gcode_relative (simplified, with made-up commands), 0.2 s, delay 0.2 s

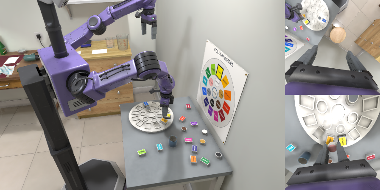R 494 -280 93, 0 -1 -100, 74 67 -1, 29. L 587 22 468, 0 0 -100, 0 100 0, 94. Base. Camera -88 -954 864, 43 69 -59, 84 -55 -3

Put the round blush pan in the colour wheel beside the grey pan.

T1 G91 G1 X4.0 Y28.9 Z-17.7 A0.0 B0.0 C0.0 S26.2
